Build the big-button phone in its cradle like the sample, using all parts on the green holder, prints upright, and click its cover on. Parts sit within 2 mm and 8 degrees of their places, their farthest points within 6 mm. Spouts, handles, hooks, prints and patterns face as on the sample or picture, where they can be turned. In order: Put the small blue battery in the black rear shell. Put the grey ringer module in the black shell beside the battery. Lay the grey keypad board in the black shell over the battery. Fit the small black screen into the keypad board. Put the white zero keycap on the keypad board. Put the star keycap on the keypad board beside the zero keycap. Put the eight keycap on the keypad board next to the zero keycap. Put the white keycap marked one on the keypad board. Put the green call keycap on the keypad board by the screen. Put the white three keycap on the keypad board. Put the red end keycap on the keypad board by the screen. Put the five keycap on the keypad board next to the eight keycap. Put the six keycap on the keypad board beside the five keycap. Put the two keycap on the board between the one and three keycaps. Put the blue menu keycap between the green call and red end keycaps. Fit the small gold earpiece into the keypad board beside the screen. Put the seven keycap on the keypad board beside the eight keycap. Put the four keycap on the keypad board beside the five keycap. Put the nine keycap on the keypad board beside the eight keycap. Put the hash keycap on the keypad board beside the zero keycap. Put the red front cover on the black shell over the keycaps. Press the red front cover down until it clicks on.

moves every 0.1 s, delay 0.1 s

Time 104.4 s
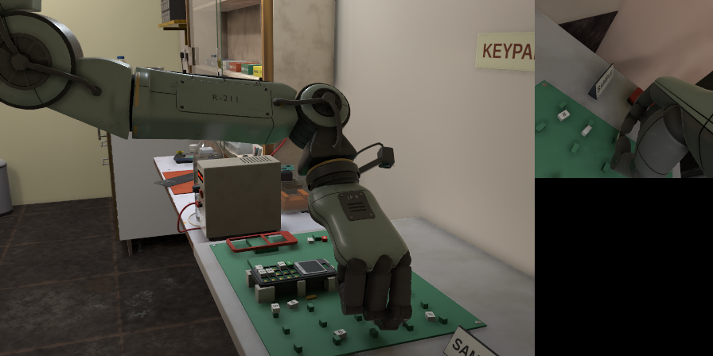C515 R531579385501600497530497405000t522541629i525568631m508553578r487551569e435503396

R498495502
R495492505
R489491512500502500500
R483492520500503500500
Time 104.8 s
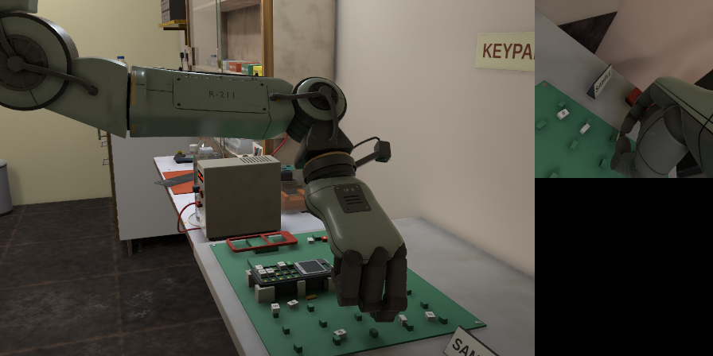C515 R529577387501600497530497405000t522541629i525568631m508553578r487551569e434504396

R476496527500503500500
R471499532500504500500
R470500534501504499500
R470501534501504500500
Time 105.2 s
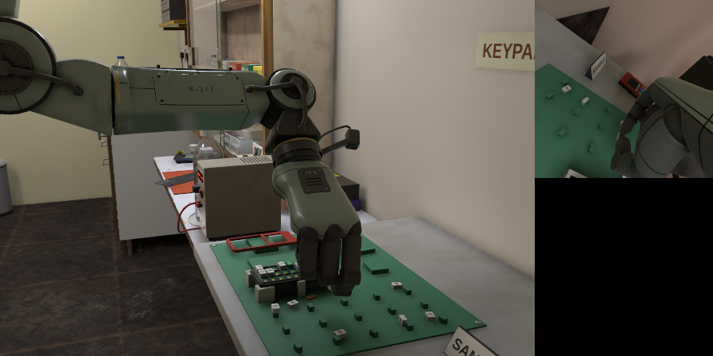C515 R518575399502600497524497403000t522541629i525568631m508553578r487551569e428505397

R474501530501504500500
R479501524501503500500
R486503515501502501500
R493504508
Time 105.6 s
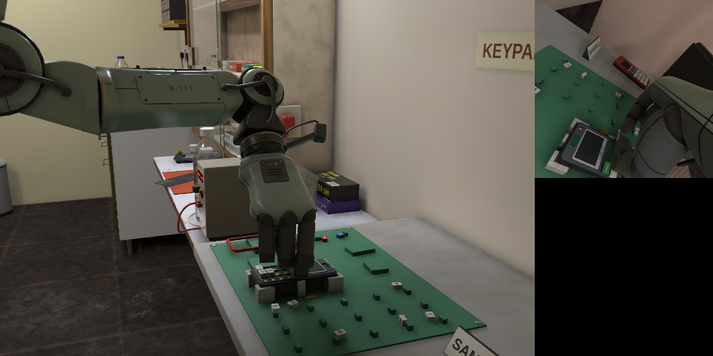C515 R508575411503600497520497402000t522541629i525568631m508553578r487551569e423506398

R498503504
hold
hold
hold
R500501500501500500500
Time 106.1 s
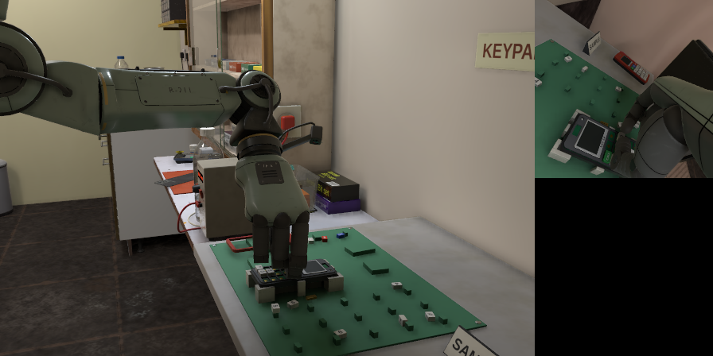C515 R506576412502600498519498402000t522541629i525568631m508553578r487551569e423505398

R500502500502500500500
R500503499
R500503499
hold
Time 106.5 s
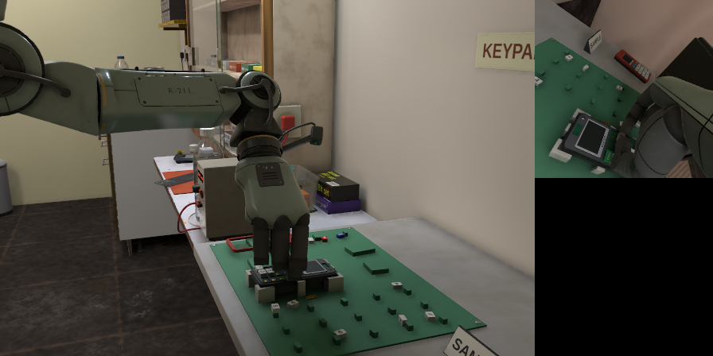C515 R507577412502600500519499402000t522541629i525568631m508553578r487551569e422506398

Rt500503499i500497499
Rt500501500i500499500
Rt500499500i500501500
hold
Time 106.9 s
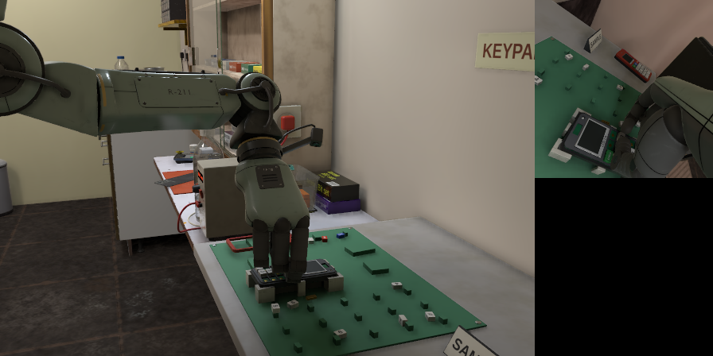C515 R506578412502600500519499402000t522541629i525568631m508553578r487551569e422506398

Rt500498500i500502500
Rt500496500i499506500m500499505r500499505
Rt500497500m500500507r500498507
Rt500499500m500500507r500498508
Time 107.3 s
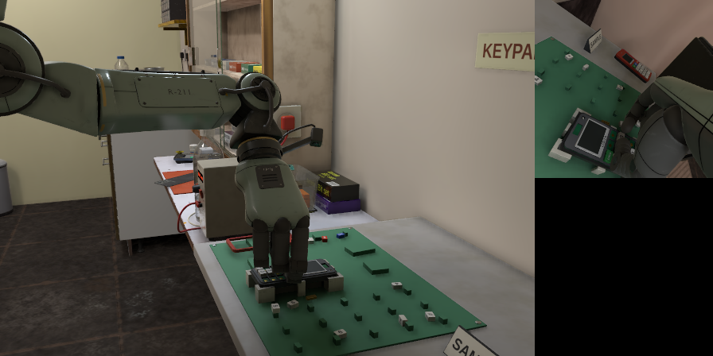C515 R506578412502600500519499402004t522539629i524570631m508552579r487550570e422506398

Rt500501500m499500506
R500498500
R500497500m500500502
R500495500m500500501r500500501
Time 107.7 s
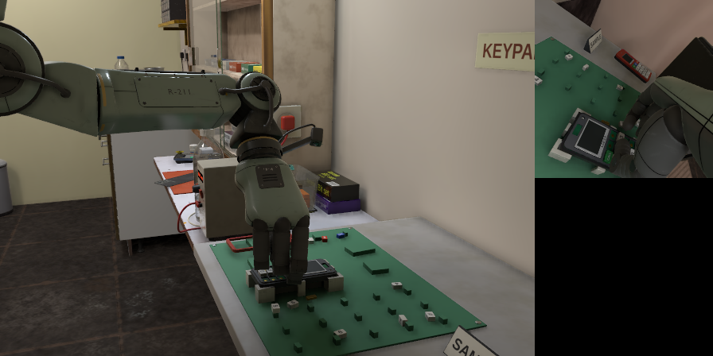C515 R506577412502600500519499402006t522538629i524574631m508552588r487548578e422506398

R500494500
Rm500500501r500500501
Rr500500501
hold
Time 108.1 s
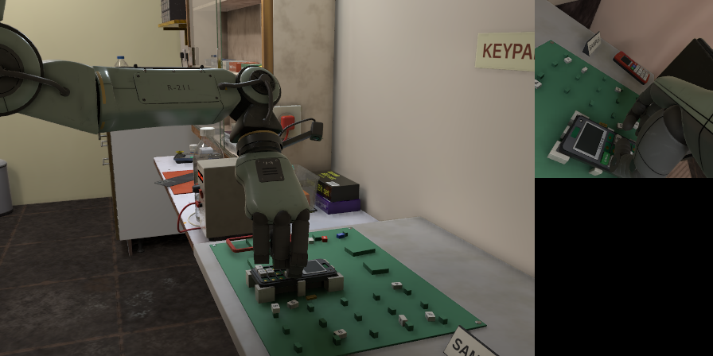C515 R506575412502600500519499402006t522538629i524574631m508552588r487548579e422506398

Rm500501501
R500499501500499500500t500499500i500501500
R501497503500496500500
R502496505500492500500
R503497507500487500500
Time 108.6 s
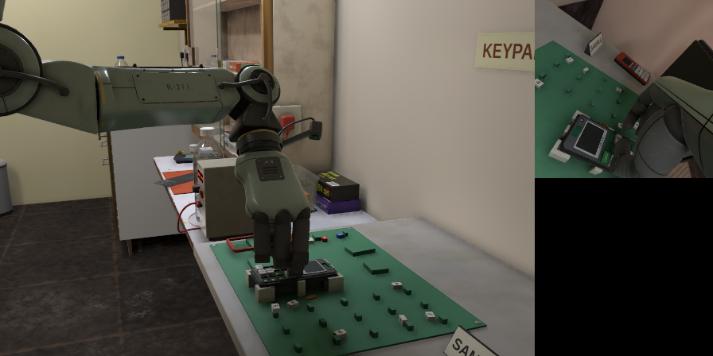C515 R507575413502600500522499402007t522538629i524575631m508553590r487548580e422506398

R504499509499483500500
R504500510499482499500
R505500511499482499500
R504500511499482500500
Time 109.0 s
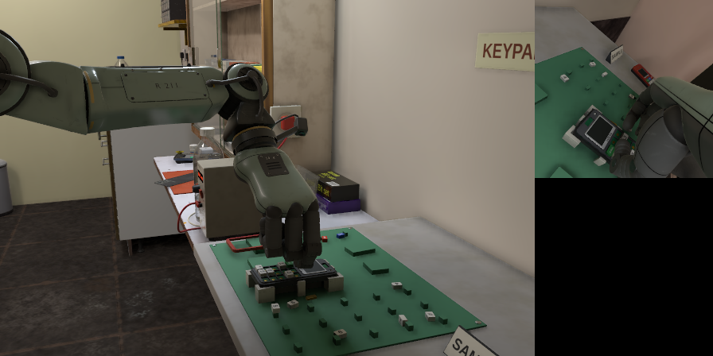C515 R508574417502600499544498410008t522538629i524575631m508553590r487548580e418506396

R504500510500482500500
R505500510500482499500
R505500510500482499500
R504500510500483499500
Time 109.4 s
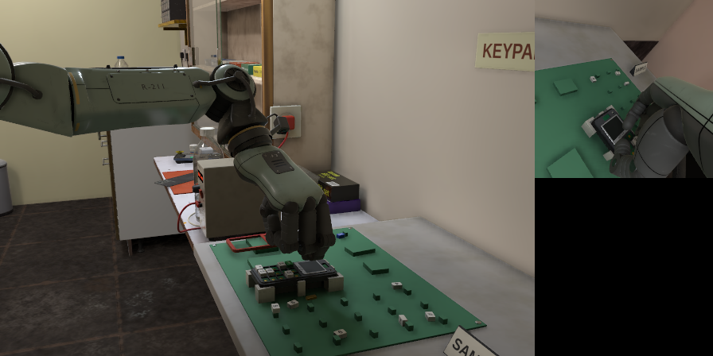C515 R511574421503600499567497426008t522538629i524575631m508553590r487548580e415506394

R504499510500483499500
R504500511500482499500
R504500510500482499500
R505500510500482499500
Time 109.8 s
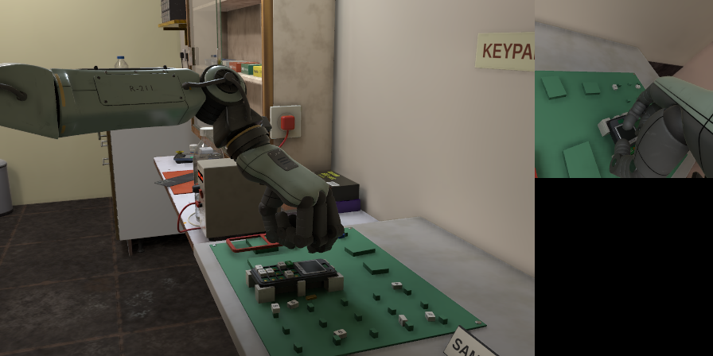C515 R512574426504600499584496446008t522538629i524575631m508553590r487548580e411507391

R505500510500482499500
R504500510500482499500
R504500510500482499500
R504500510500483499500
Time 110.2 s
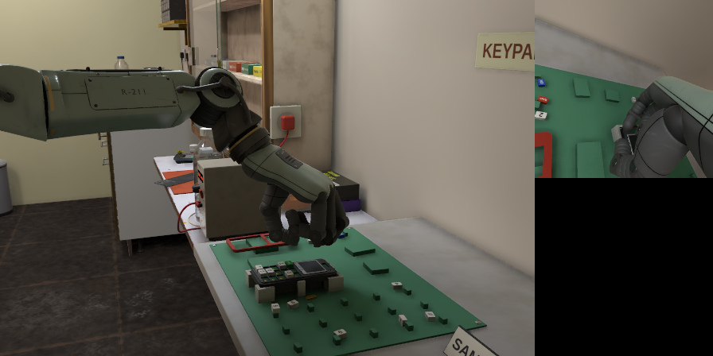C515 R514574431505600499596495472008t522538629i524575631m508553590r487548580e409507390

R504500511501483499500
R505500511501482499500
R505500510500482499500
R504500510500482499500
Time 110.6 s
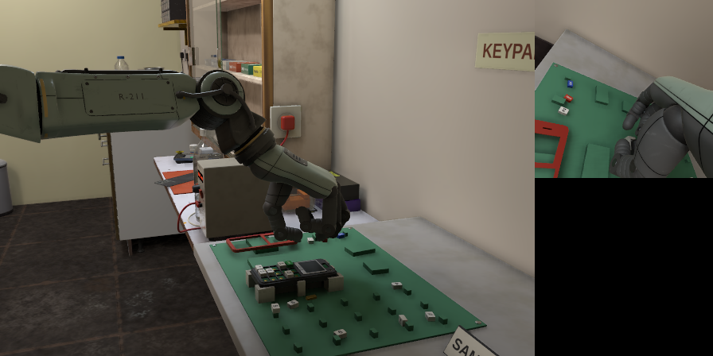C515 R516574435506600501600494499008t522538629i524575631m508553590r487548580e408507389

R504500510501482499500
R505500510501482499500
R505499510500482499500
R505499510500482499500
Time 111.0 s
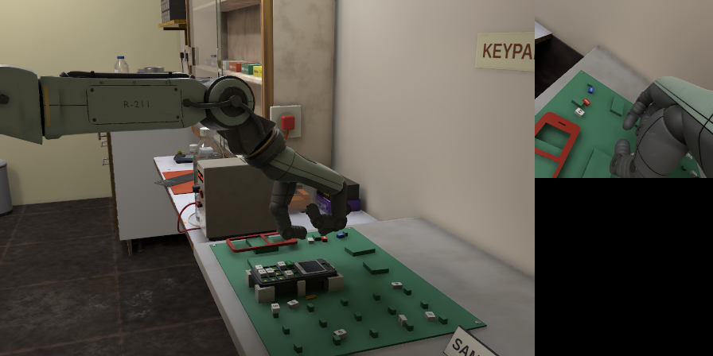C515 R518574440507600503596492526008t522538629i524575631m508553590r487548580e409507390

R504500510501482499500
R505501509501482499500
R505500510501482499500
R504500510500482500500
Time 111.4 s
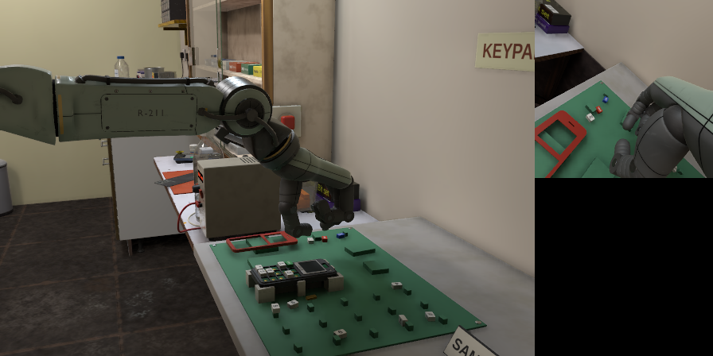C515 R521574445508600505585491551008t522538629i524575631m508553590r487548580e413507392

R505500510500482499500
R505500510501482499500
R505500510501482500500
R505500509501482500500
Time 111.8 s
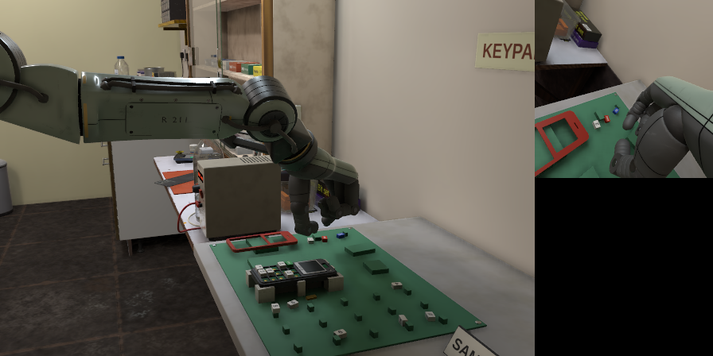C515 R523574449507599508568489573008t522538629i524575631m508553590r487548580e421506394

R505500510501482500500
R505499510501482499500
R505499510501482499500
R505500510501483500500
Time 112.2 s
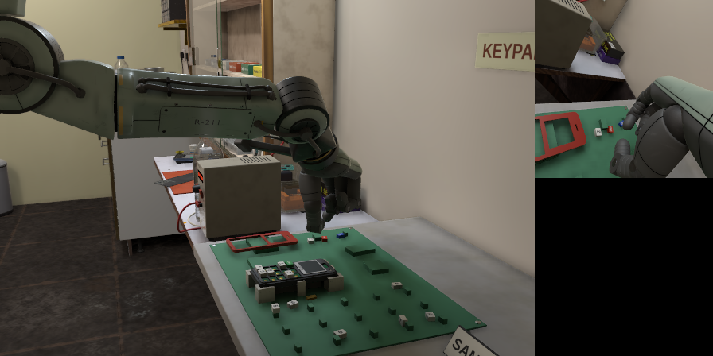C515 R525574454506599511545488588008t522538629i524575631m508553590r487548580e431504396

R506501510501483500500
R506504510501482500500
R505507509500483500500
R504509507500488500500
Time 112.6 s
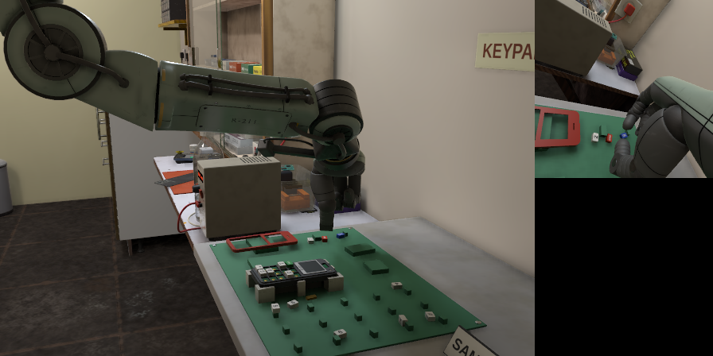C515 R527575458503599513520486597008t522538629i524575631m508553590r487548580e444500399

R502509505501492500500
R500505502
hold
hold
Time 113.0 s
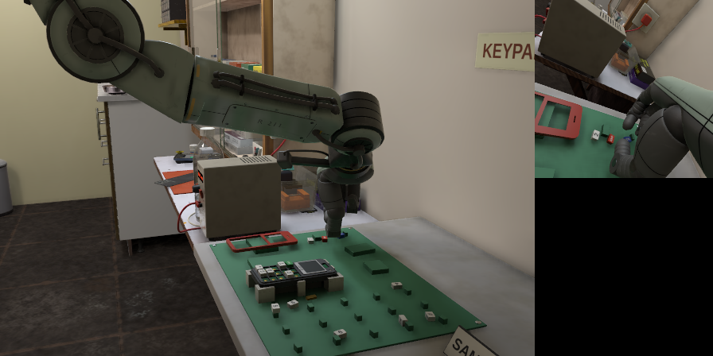C515 R528578461501599514506486599008t522538629i524575631m508553590r487548580e452497402

hold
R498503501
R496506501
R495509501
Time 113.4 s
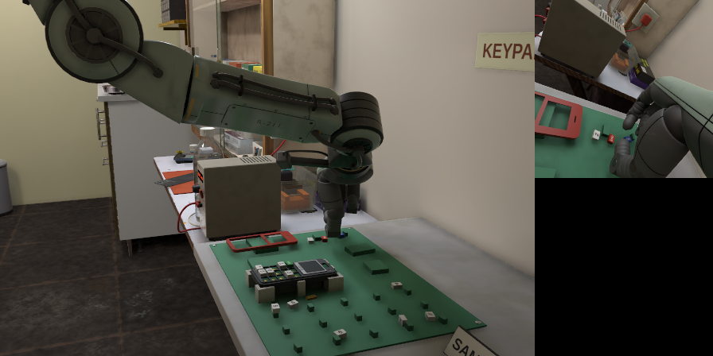C515 R528579461501599514507486599008t522538629i524575631m508553590r487548580e452497402

R497510501
R499509500
R500507500
R500504500
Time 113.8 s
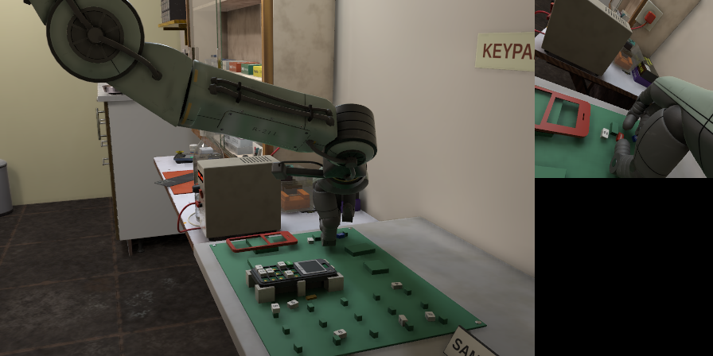C515 R526583461501599514507486599008t522538629i524575631m508553590r487548580e452497402

hold
R500500500
Rt500502500i500497499
Rt500505500i500494500
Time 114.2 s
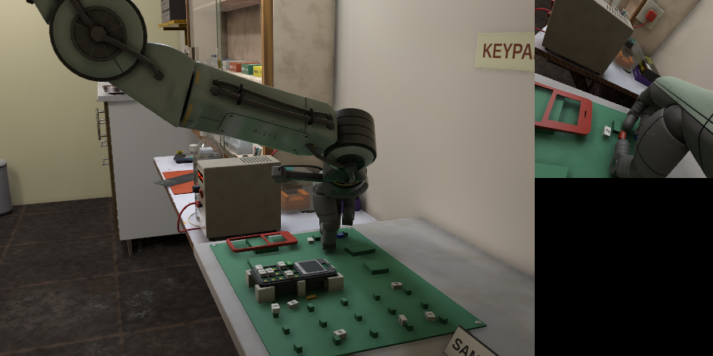C515 R526584461501599514507486599008t522538629i524575631m508553590r487548580e453497402

hold
Ri501495500
Rt500502500i501494500
Rt500499499i500498499m500500499
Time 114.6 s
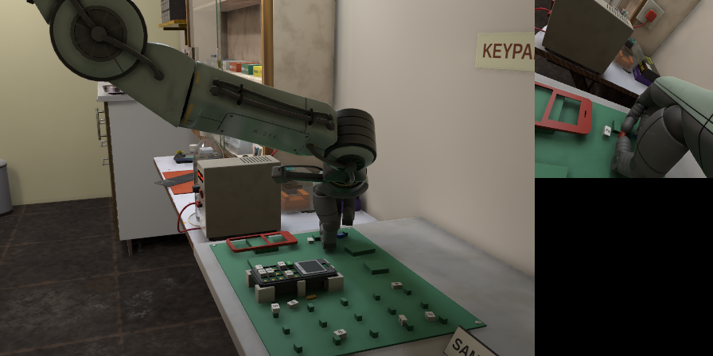C515 R526584461501599514507486599000t522542629i524570631m508553590r487548580e453496402

Rt501502498i501497498m500500496r500500497
Rr500500496
Rt501504499i501496499m500500496
R500499500m500500496r500500497
